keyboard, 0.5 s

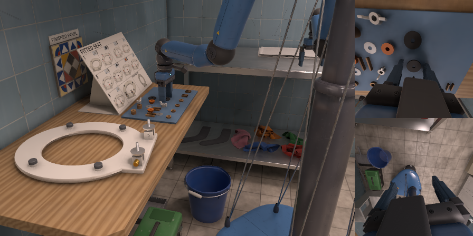R 657 398 1471, 0 100 0, 100 0 -1, 94. L -60 488 1275, 0 100 0, 42 0 91, 54. Base. Camera 509, -1 42 91, 100 2 0

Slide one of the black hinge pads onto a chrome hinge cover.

L> x53
